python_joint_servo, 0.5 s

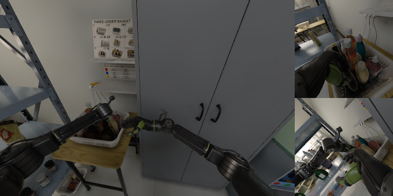R joints 48 30 -56 88 129 -35 12, 486 56 1047, -44 89 -8, 89 45 3, 63, tips 15 8 124, 21 85 125, 4 86 125, -12 86 122, -28 88 109. L joints 73 29 -74 78 30 -91 119, 658 224 962, 37 -12 -92, -39 -92 -3, 47, tips 15 -15 124, 24 -78 126, 6 -78 125, -10 -41 64, -22 -40 57. Torso joints 442. Base. Head -7 30. Camera 114 -11 1437, 86 -10 -50, -12 -99 0
right.servo_j([0.844, 0.517, -0.976, 1.541, 2.251, -0.619, 0.216])
right.gripper.move(0.063)
right.move_thumb(0.015, 0.008, 0.124)
right.move_index(0.021, 0.085, 0.125)
right.move_middle(0.004, 0.086, 0.125)
right.move_ring(-0.012, 0.086, 0.122)
right.move_little(-0.028, 0.088, 0.109)
left.servo_j([1.273, 0.507, -1.299, 1.365, 0.519, -1.589, 2.083])
left.gripper.move(0.047)
left.move_thumb(0.015, -0.015, 0.124)
left.move_index(0.024, -0.078, 0.126)
left.move_middle(0.006, -0.078, 0.125)
left.move_ring(-0.010, -0.041, 0.064)
left.move_little(-0.022, -0.040, 0.057)
torso.move(0.442)
base.move(0.000, 0.000, 0.000)
head.move(-0.121, 0.520)

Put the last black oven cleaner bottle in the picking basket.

right.servo_j([0.840, 0.516, -0.975, 1.538, 2.252, -0.621, 0.211])
right.move_index(0.022, 0.086, 0.125)
left.servo_j([1.338, 0.526, -1.281, 1.409, 0.567, -1.654, 2.052])
left.move_thumb(0.015, -0.016, 0.124)
left.move_ring(-0.010, -0.041, 0.066)
left.move_little(-0.021, -0.039, 0.058)
torso.move(0.444)
